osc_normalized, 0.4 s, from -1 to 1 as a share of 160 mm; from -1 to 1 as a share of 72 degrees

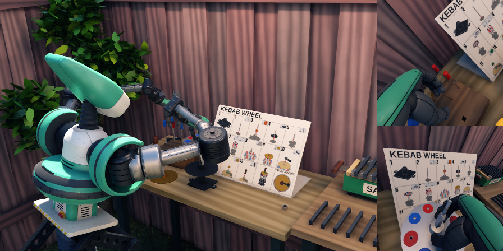R 552 -64 228, 23 28 -93, 81 -59 2, 29, tips 14 24 124, 24 68 126, 6 68 125, -10 43 56, -22 42 51. L 617 187 205, -2 -8 -100, -98 20 0, 29, tips 15 -25 124, 24 -69 125, 6 -69 125, -10 -40 66, -21 -39 60. Base. Camera -529 -1230 888, 61 70 -36, 74 -67 -5

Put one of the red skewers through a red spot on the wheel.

[-0.091, -0.303, 0.081, -0.011, 0.011, 0.020, 0.07, 0.006, -0.041, 0.000, -0.003, 0.051, -0.003, 0.000, 0.043, 0.000, 0.002, -0.014, 0.040, 0.001, -0.013, 0.033, 0.318, -0.235, 0.040, 0.053, -0.013, -0.039, 0.39, 0.000, 0.000, 0.000, 0.000, 0.000, 0.000, 0.000, 0.000, 0.000, 0.000, 0.000, 0.000, 0.000, 0.000, 0.000, 0.000, 0.000, 0.000]
